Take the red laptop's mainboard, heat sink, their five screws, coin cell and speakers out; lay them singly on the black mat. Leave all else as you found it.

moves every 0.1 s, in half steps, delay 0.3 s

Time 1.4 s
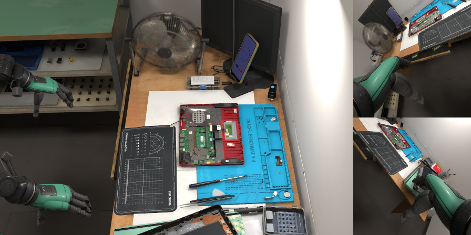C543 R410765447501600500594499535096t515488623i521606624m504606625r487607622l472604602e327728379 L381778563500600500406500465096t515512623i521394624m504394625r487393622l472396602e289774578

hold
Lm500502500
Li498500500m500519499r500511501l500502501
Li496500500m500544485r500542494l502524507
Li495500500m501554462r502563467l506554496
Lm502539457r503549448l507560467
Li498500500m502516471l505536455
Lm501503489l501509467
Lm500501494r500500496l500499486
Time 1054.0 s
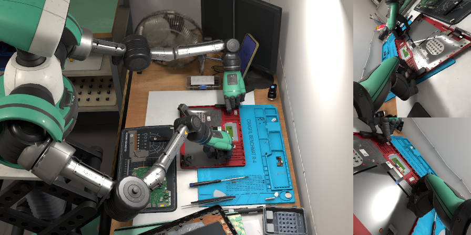C543 R516811532501600501595499530001t518535606i518559608m507544574r490540566l479539560e452754449 L528809589504600502504498600007t518469607i518438608m506455562r490458556l478458551e451751598

hold
hold
hold
Lt500496498i500503499
L502500500t500501500i500501500
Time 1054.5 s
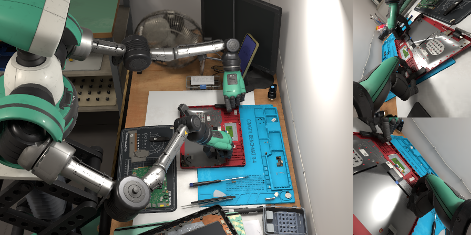C543 R516811532501600501595499530001t518535606i518558608m507544574r490540566l479539560e452754449 L528809589504600502503498600007t518469607i518438608m506455562r490458556l478458551e450751598

Li500499500
Ri499503501 L500500500t500502500i500498500
L500500500t500502500i500497500
L500498498m500501503r500501502l500501501
Ri499502502 Lm500501507r500503503l501503503
L500500498m500502507r500501506l500501504
Lm500500506r500501504l500501503
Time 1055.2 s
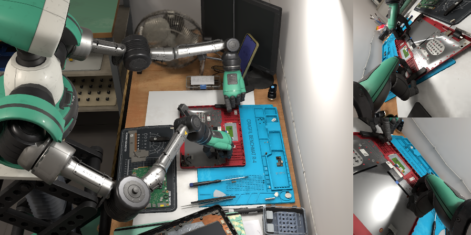C543 R516811532501600501595499530001t518535606i518559608m507544574r490540566l479539560e452754449 L528809589504600502503498600010t518471607i518436608m506455562r490458556l478458551e450751598

Lm500500505r500500503l500499504
Lr500500502
Lr500500502
Lr500500502l500500501
L500502500r500500502
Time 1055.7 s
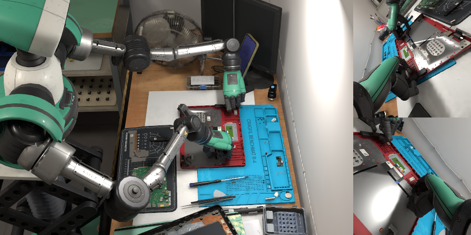C543 R516811532501600501595499530001t518535606i518559608m507544574r490540566l479539560e452754449 L528808589504600502503498600011t518472607i518435608m506457573r490460562l478460557e450751598

Lm500499501r500500502
Ll501501501
L502502500
hold
hold
L500502500l500500501
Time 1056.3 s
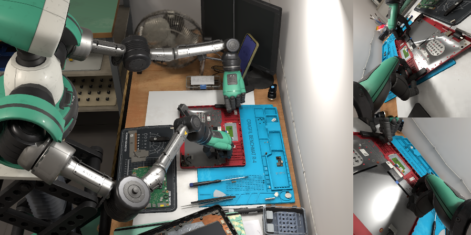C543 R516811532501600501595499530001t518535606i518559608m507544574r490540566l479539560e452754449 L528808589504600502503498600011t518472607i518435608m506456574r490460566l478460559e450751598

hold
Ri500501502
L502502500
hold
Ri499501502
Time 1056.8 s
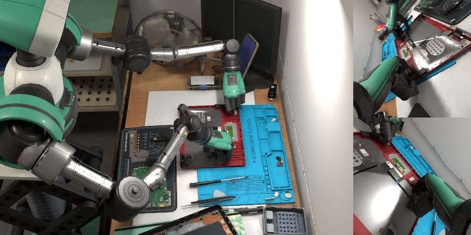C543 R516811532501600501595499530001t518535606i518559608m507544574r490540566l479539560e452754449 L528809588504600502503498600011t518472607i518435608m506456574r490460566l479461560e450751598

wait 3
Ri499502502 L500500500
L500496500
hold
L500496500
hold
L502498500t500498499i500502499
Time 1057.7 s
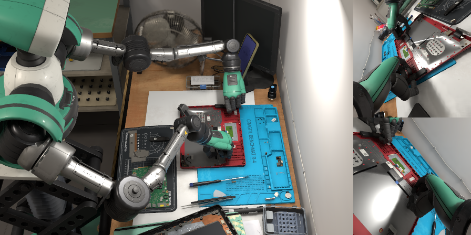C543 R516811532501600501595499530001t518535606i518559608m507544574r490540566l479539560e452754449 L528809588504600502503498600011t518472607i518435608m506456574r490460566l479461560e450751598

Lt500495498i500504498m500500498r500500498l500500498
Lt500498499i500501499m500501500r500499500l500501500
Lt500497499i500502499m500500499r500500499l500500499
L500500500t500501500i500499501m500500501r500500501l500500501
hold
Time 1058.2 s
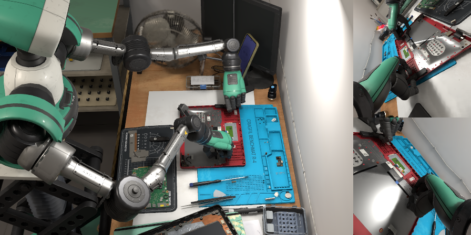C543 R516811532501600501595499530001t518535606i518559608m507544574r490540566l479539560e452754449 L528808588504600502503498600007t518469606i518438607m506456573r490460565l478461559e450751598

Lt500501501
hold
hold
Ri499503502
L500502500
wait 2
L502502500
hold
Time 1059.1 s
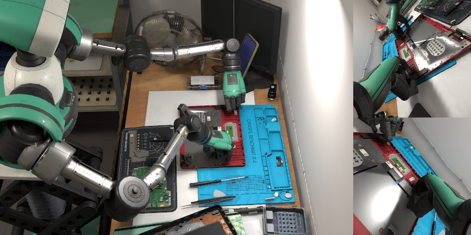C543 R516811532501600501595499530001t518535606i518559608m507544574r490540566l479539560e452754449 L528808588504600502503498600008t518470607i518437608m507457574r490460566l478461560e450751598

L502502500
L500500500
hold
hold
hold
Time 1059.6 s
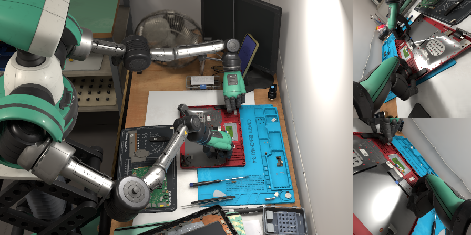C543 R516811532501600501595499530001t518535606i518559608m507544574r490540566l479539560e452754449 L528809588504600502503498600008t518470607i518437608m507457574r490460566l478461560e450751598

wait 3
L502502500
L502504500
hold
Ri500502501 L500504500
hold
hold
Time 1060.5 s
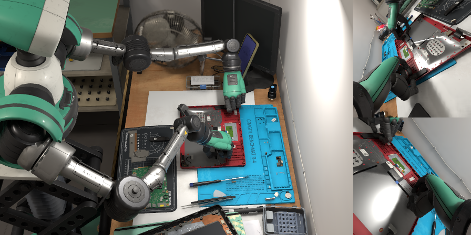C543 R516811532501600501595499530001t518535606i518559608m507544574r490540566l479539560e452754449 L528809588504600502503498600008t518470606i518437608m507457574r490460566l478461560e451751598

Ri499501502 Lt500496500i500504500
Lt500495500i500505500
hold
Lt500500499i500501499
Lt501498498i501503498m500500499r500500499l501500499
Lt500495497i501505497m500500497r500500497l501500497
Li501506497
L500502500m500500497r500500497l501500497
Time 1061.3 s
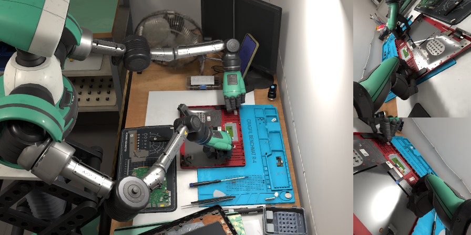C543 R516811532501600501595499530001t518535606i518559608m507544574r490540566l479539560e452754449 L528809588504600502503498600005t517468606i518439608m507457574r490460566l478461560e450751598

Lm500500497r500500497
Lm500500497r500500497l501500498
Lm500500497r500500497l500500498
hold
Lm500500497r500499497l500500498
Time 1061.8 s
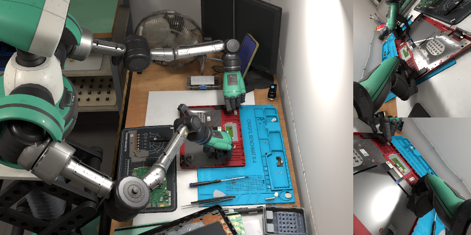C543 R516811532501600501595499530001t518535606i518559608m507544574r490540566l479539560e452754449 L528809588504600502503498600005t518468606i518439608m507456569r490460561l479461556e450751598

Ri499502502
Lm500500497l500499498
L500500500
Lm500499498r499499499l500499499
L502498500
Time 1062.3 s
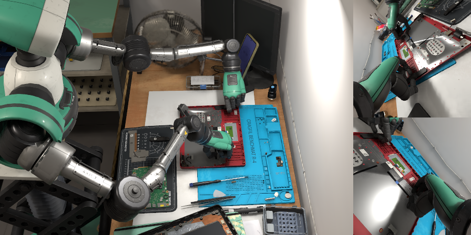C543 R516811532501600501595499530001t518535606i518559608m507544574r490540566l479539560e452754449 L528809588504600502503498600005t518468606i518439608m507456565r491459557l479460552e450751598

L502496500
Lr500498499l500499499
L500494500
L500494500
L500492500
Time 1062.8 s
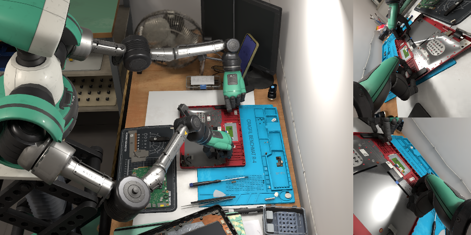C543 R516811532501600501595499530001t518535606i518559608m507544574r490540566l479539560e452754449 L528808588504600502503498600005t518468606i518439608m507455563r490458556l478459551e450751598

L500494500
L502492500
L502492500
L502490500
Ri499503502 L500490500
